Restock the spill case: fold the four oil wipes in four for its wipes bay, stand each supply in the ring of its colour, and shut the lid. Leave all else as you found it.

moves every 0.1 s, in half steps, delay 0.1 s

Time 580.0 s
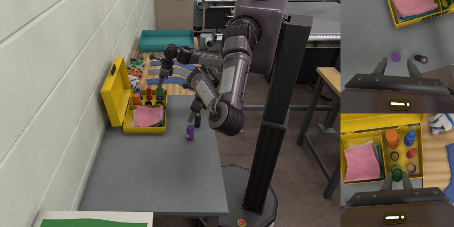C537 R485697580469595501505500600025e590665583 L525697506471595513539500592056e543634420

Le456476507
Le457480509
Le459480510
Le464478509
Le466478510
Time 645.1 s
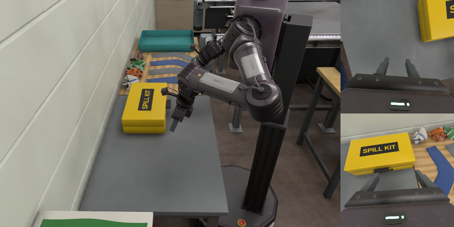C537 R517683582429570508511500599102e608627648 L503685474470595510530500595047e566610407

hold
R503500499
hold
R503500499
hold
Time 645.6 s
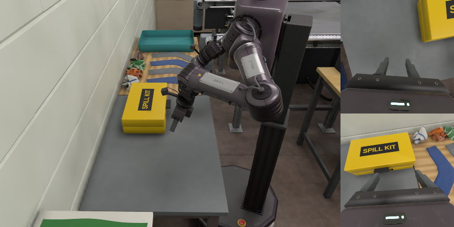C537 R517683582429570508510500599102e608627648 L503685474470595510530500595047e566610407

hold
hold
hold
hold
hold
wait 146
done
